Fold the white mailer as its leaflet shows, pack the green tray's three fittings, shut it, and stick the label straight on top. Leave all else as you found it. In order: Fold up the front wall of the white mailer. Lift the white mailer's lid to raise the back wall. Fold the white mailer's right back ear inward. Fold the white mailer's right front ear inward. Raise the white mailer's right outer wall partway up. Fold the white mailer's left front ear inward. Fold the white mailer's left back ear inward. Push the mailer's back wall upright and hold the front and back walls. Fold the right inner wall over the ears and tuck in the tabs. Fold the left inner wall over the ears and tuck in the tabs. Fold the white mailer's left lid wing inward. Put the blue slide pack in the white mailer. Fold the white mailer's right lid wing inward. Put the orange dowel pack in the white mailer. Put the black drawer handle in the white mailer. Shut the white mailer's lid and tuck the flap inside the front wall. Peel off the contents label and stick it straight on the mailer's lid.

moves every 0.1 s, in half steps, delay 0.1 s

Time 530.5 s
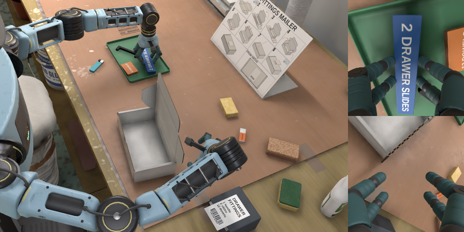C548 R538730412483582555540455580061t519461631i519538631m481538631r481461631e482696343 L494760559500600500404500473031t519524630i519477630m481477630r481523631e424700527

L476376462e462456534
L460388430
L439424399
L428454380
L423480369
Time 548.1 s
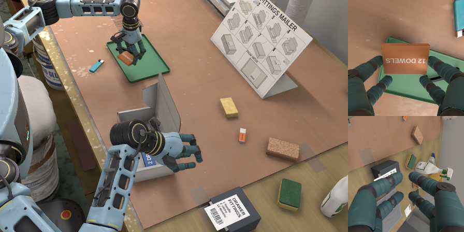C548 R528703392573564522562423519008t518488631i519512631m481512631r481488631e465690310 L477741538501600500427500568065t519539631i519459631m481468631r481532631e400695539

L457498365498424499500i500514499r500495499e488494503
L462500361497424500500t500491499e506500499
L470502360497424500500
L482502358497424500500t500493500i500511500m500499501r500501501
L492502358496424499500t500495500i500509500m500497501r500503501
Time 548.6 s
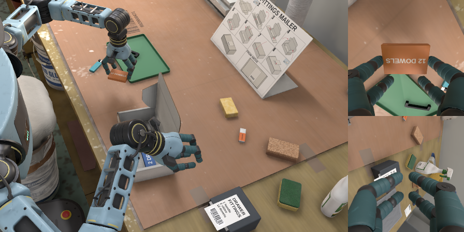C548 R527703392573564522562423519008t518488631i519512631m481512631r481488631e465690310 L469740510501600502402501519064t519539631i519459631m481472630r481528630e398694539

L500500357496426499500i500508500m500496501r500504501
L508500356497442498500t500496500m500496500r500504500
L517502358498464499500t500495500m500498500r500502500
L528502360t500493500i500513499m500503500r500497500e608514436
L538504363t500492499i499514498m500505499r500495499e609508425
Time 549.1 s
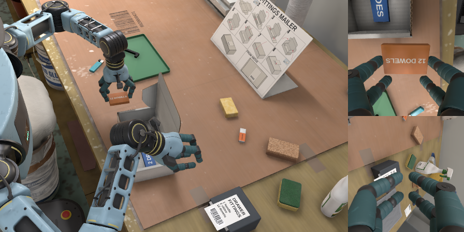C548 R528703392573564522562423519008t518488631i519512631m481512631r481488631e465690310 L470740478502600501404502472064t519539631i519459631m481468631r481532631e420699530

L550504370
L563508377i499513499
L577510385i499511499m500499500r500501500
L585514391t500494500i499509500m500496501r500503501
L582514404t500495500i499507500m500495501r500505501
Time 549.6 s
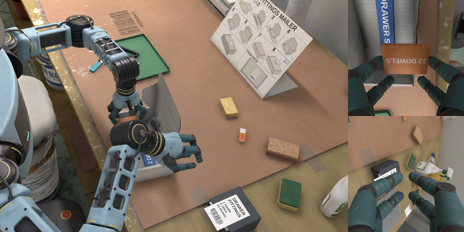C548 R528703392573564522562423519008t518488631i519512631m481512631r481488631e465690310 L483742452501600501404501471064t519539631i519459631m481472630r481528630e440700510

L569512422t500496500i499506500m500495501r500505501
L549508449i499507500m500497500r500503500
L525504474t500493500i499512500m500503500r500498500
L509502492t500492500i499514499m500505499r500495499
Li499514499m500506499
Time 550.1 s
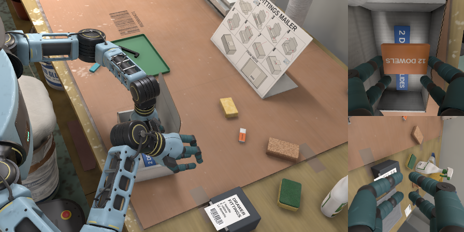C548 R528703392573564522562423518008t518488631i519512631m481512631r481488631e465690310 L495744439501600501404501471064t519539631i519459631m481467631r481532631e447700498

Li499514499r500496499
Li499512499m500501500r500499500
Lt500494499i499511499m500498500r500502500
Lt500495500i499509500m500496501r500504501
L498500503i499508500m500495501r500505501
Lt500495500i499507500
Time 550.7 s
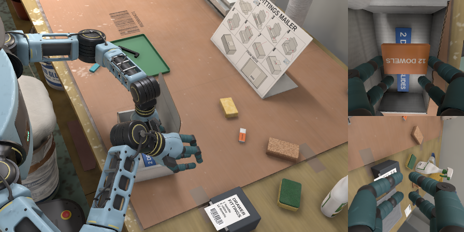C548 R528703392573564522562423518008t518488631i519512631m481512631r481488631e465690310 L495744438502600501404502471064t519540631i519459631m481470631r481530630e447700497

Lt500493500i499511500m500501500r500499500
L498498503t500492499i499514499m500504499r500496499
Li499514499r500495499
Lt500492499
Lt500493500i499512499m500501500r500499500
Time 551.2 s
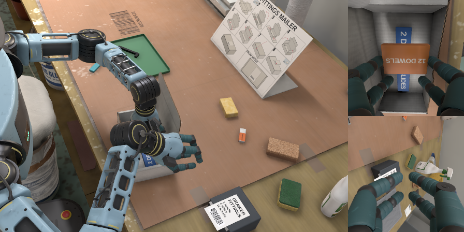C548 R528703392573564522562423518008t518488631i519512631m481512631r481488631e465690310 L495744439502600501404502471064t519539631i519459631m481471630r481528630e447700498

L499502502t500495500i499509499m500497500r500503500
L505520504t500496500i499508500m500495501r500505501
L514542505i499507500m500495501r500505501
L512560504t500495500i499509500m500498501r500502501
L506566505t500492500i499513499m500504500r500496500
L500560503i499514499m500505499r500495499e496518499
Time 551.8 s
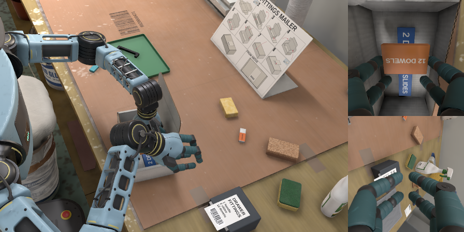C548 R528703392573564522562423518008t518488631i519512631m481512631r481488631e465690310 L497750439501600501404502471065t519539631i519459631m481467631r481532631e447702497

L498546503i499514499m500505499e496516499
L499532502i499513499m500502499e496512499
L497522500t500495500i499509500m500499500r500501500e498508499
Lt500498500i500503500m500499500r500501500e498506499
Lt500501500i500499500m500498500r500502500
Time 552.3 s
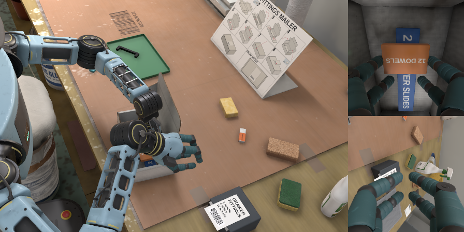C548 R528703392573564522562423519008t518488631i519512631m481512631r481488631e465690310 L497760439502600501404502471064t519539631i519459631m481472630r481528630e446706497

Lt500503500i500497500m500496500r500504500
Lt500505500i500495500m500494500r500506500
L499500502t500510500i500490500m500484501r500517501
Lt500506500i500493500m500485501
Lt500502500i500499500
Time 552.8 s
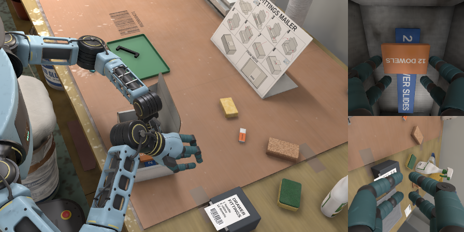C548 R528703392573564522562423519008t518488631i519512631m481512631r481488631e465690310 L497760439502600501404502471075t519545631i519453631m481465631r481535631e446706497

Li500503500
hold
Lt500499500
L496496502
L496486502
L497442500
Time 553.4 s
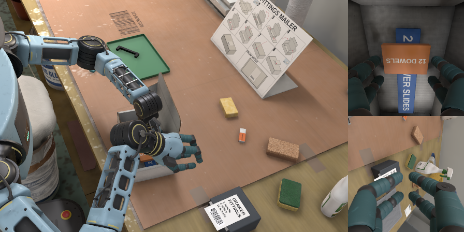C548 R528703392573564522562423518008t518488631i519512631m481512631r481488631e465690310 L497760439502600501404502471078t519547631i519453631m481454631r481546631e446706497

L492398504
L468386526
L439406554t500495500i500505500m500505500r500494500e475466566
L413444585t500489500i500511500m500512500r500488500e450480600
L399474604t500489500i500511500e427498613
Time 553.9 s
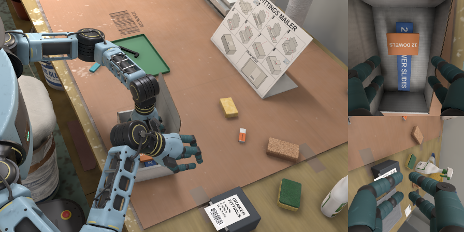C548 R528703392573564522562423518008t518488631i519512631m481512631r481488631e465690310 L492742444503600501404503471073t519544631i519455631m481456631r481544631e443699506

L400492620t500489500i500511500m500511500r500489500e410504615
L407500630t500488500i500512500m500512500r500488500e394504610
L424500641t500488500i500512500m500512500r500488500e386496602
L439500647t500494500i500511500m500507500r500495500e381490588
L457500653500496503500t500495500i500506500m500506500r500494500e383484572
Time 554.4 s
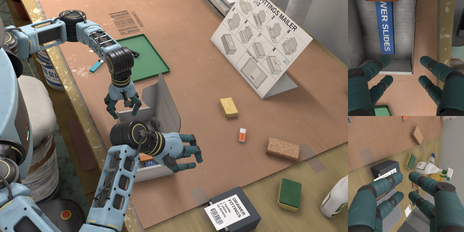C548 R528703392573564522562423519008t518488631i519512631m481512631r481488631e464690310 L475740467503600500404503471041t519528631i519470632m481472631r481528631e426700526

L470500656500488503500t500497499i500503499m500504499r500496499
L482498660500476503500t500493499i500507498m500509498r500491498
L491498658500466503500t500499500i500502500m500501500r500498500
L498498659500458503500
L502498660502456501500
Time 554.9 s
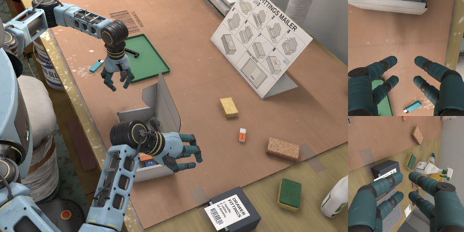C548 R527703392573564522562423519008t518488631i519512631m481512631r481488631e465690310 L469740499502600500408501461025t519520631i519479631m481480630r481520630e402696538

L505498659502454501500i500499500m500499500
L508496659502454501500
L512496657502454501500
L513496658502456501500
L515498659503456500500e525494496
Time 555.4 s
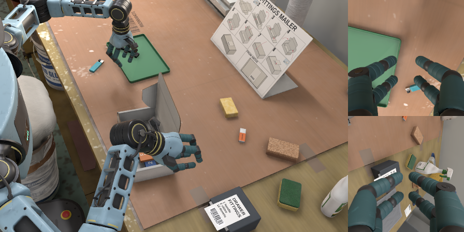C548 R527703392573564522562423519008t518488631i519512631m481512631r481488631e465690310 L471739536500600499428500431028t519522631i519478631m481478631r481522631e395694540

L513506658503456500500
L511522651503456500500
L505542639503460500500
L500558606503472500500
L494564568
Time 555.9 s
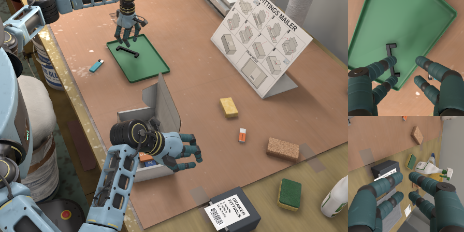C548 R527703392573564522562423519008t518488631i519512631m481512631r481488631e465690310 L473742565500600498450499413028t519522631i519478631m481478631r481522631e402694538

L495546534
L495524514
hold
hold
hold
